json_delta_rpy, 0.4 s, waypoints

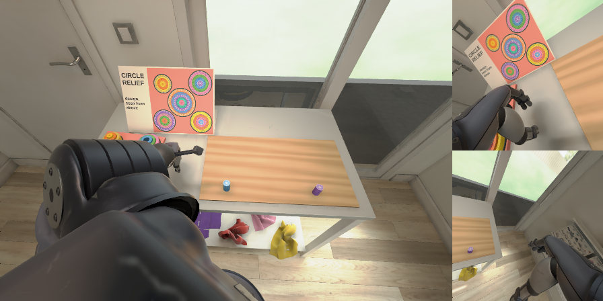R 498 -100 450, 0 0 -100, 100 0 0, 96, tips 15 -12 123, 21 106 124, 4 106 125, -13 107 122, -28 104 102. L 238 497 92, 1 2 -100, -48 -88 -2, 41, tips 15 -19 124, 24 -74 126, 7 -75 125, -10 -40 66, -22 -40 59. Base. Head 49 52. Camera 99 57 712, 40 47 -79, 76 -66 0

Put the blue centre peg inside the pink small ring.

{"right": {"position": {"x": 0.3, "y": -0.3, "z": -0.3}}, "left": {"position": {"x": 70.1, "y": -120.6, "z": -1.1}, "rotation": {"roll": -0.6, "pitch": 0.6, "yaw": -28.3}, "thumb": {"thumb_x": -0.1, "thumb_y": -0.1, "thumb_z": 0.0}, "index": {"index_x": -0.1, "index_y": -0.8, "index_z": 0.0}, "ring": {"ring_x": -0.1, "ring_y": -0.6, "ring_z": -0.9}, "little": {"little_x": 0.1, "little_y": 0.0, "little_z": 0.1}}, "base": {"forward": 0.0, "left": 0.2, "turn_left": 0.0}}
